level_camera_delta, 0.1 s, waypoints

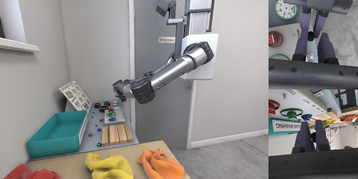R -96 329 1021, -8 71 -70, 99 -1 -12, 13. L -96 293 987, 9 71 70, 99 -1 -12, 23. Base. Camera 1292, 0 22 98, 100 1 0

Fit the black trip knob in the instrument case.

R499501500501501499487 L499500499500499500499 B498506450
